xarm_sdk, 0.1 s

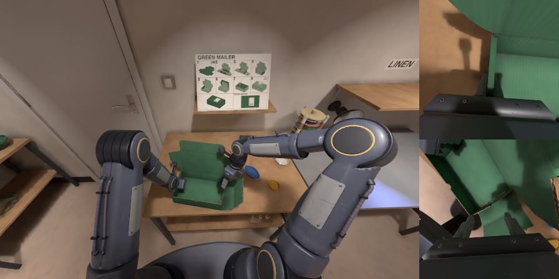R 405 -149 157, -5 19 -98, 69 -71 -17, 69. L 495 106 22, 39 -12 -91, -29 -96 0, 9. Base. Camera 55 -11 767, 73 -10 -68, -13 -99 0
right.set_servo_cartesian([405.1, -149.4, 157.3, -170.2, -5.5, 43.2])
right.set_gripper_position(535)
left.set_servo_cartesian([495.0, 105.9, 21.6, 179.9, -24.4, -16.9])
left.set_gripper_position(71)
base.move(0.0, 0.0, 0.0)

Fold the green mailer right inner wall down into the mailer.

right.set_servo_cartesian([393.0, -186.7, 155.3, -163.4, -6.0, 24.0])
right.set_gripper_position(512)
left.set_servo_cartesian([494.7, 105.0, 19.9, 179.8, -24.4, -16.8])
left.set_gripper_position(52)
base.move(0.0, 0.1, 0.0)
